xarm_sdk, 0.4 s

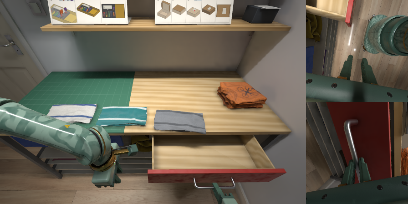R 319 -284 681, 88 -1 -48, 48 1 88, 12. L 309 122 876, -1 -13 -99, -100 0 1, 22. Base. Head 0 43. Camera 154 0 1369, 73 0 -68, 0 -100 0
right.set_servo_cartesian([319.4, -283.7, 681.1, 118.9, 0.5, 89.8])
right.set_gripper_position(90)
left.set_servo_cartesian([309.1, 121.8, 875.7, 179.2, -7.3, -89.7])
left.set_gripper_position(173)
base.move(0.0, 0.0, 0.0)
head.move(0.1, 43.0)

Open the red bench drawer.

right.set_servo_cartesian([305.7, -281.9, 683.6, 118.6, 0.4, 89.9])
right.set_gripper_position(0)
left.set_servo_cartesian([308.6, 122.3, 875.8, 179.3, -7.3, -89.7])
